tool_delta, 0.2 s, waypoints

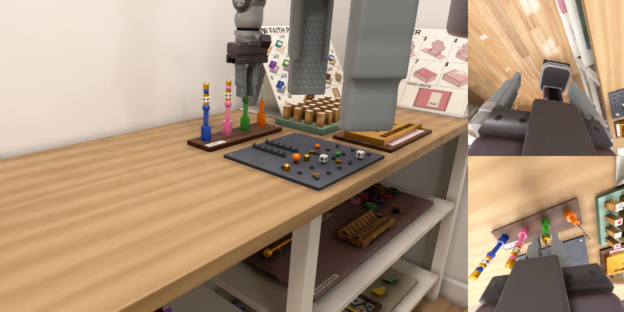R 36 197 1058, 0 100 0, 82 0 58, 23. L 66 49 273, 0 100 0, -15 0 99, 94. Base. Camera 303, 1 33 94, 100 -3 0

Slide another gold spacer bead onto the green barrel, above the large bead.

R500500500500500500505 L500500500500500500500 B500500500
